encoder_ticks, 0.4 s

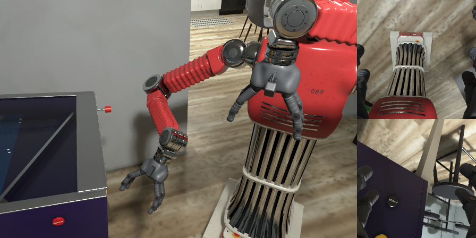R joints 32 59 -43 117 -158 78 140, 544 -388 746, 57 -27 -77, 11 96 -26, 110, tips 19 -63 147, 18 62 147, -18 62 147, -18 -62 147. L joints 131 5 -93 76 -57 98 -18, 468 -55 1134, 0 0 -100, 0 -100 0, 126, tips 18 74 147, 18 -74 147, -18 -74 147, -18 74 147. Torso joints 346. Camera 983 -19 1483, -72 -36 -59, -45 89 0
2415,2719,1555,3376,247,2938,3637,110,19,-63,147,18,62,147,-18,62,147,-18,-62,147,3536,2105,988,2912,1401,3163,1848,126,18,74,147,18,-74,147,-18,-74,147,-18,74,147,346

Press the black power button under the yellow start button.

2424,2703,1545,3363,228,2931,3628,110,19,-63,147,18,62,147,-18,62,147,-18,-63,147,3537,2105,988,2911,1401,3164,1847,126,18,74,147,18,-74,147,-18,-74,147,-18,74,147,345
